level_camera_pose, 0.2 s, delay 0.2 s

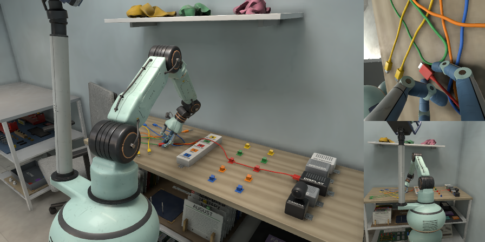R -121 600 1203, -61 79 -5, 79 61 5, 35, tips 0 28 102, 21 12 147, -21 12 147. Base. Camera 622, -1 37 93, 100 3 0
R470650551439579495579561505035t500500500i500500500m500500500 B500500500

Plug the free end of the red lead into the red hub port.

R470650551439579495579561505012i485492498m515492498
